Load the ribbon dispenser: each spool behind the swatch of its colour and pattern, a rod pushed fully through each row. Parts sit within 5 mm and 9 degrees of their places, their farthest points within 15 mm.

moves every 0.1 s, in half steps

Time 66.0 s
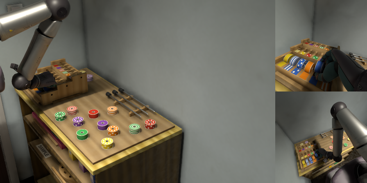C527 R388676603485579559570466563028t514516624i515576625m507543566r490541559l479541553e422571563

R498494499t501489500i501511500m500500502r500500502l500499501
R498492499m500500505r500500503l500500503
R498482499500498498500t500494500m500500506r500500504
R498470499497498495500t500499500m500500505r499501503l500500503
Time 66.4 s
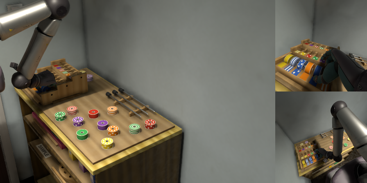C527 R388674603486579559570466563043t515507625i515586626m507543571r490541562l478541556e422570562

R498460499491494488500m500500504r500500502
R498456500485492479500r500500502
R504460499481490472500l500500501
R513468495477488466500r500500502
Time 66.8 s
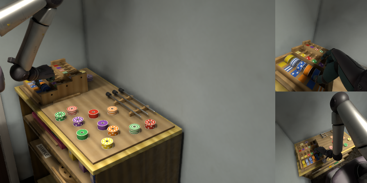C527 R388669603491584553564464568043t515507625i515587626m507543574r490541564l478540558e417559564

R533480484474488463500r500499501l500499501
R553490474472486462500r500499501
R572498466472486462500l501499501
R585504461472486462500
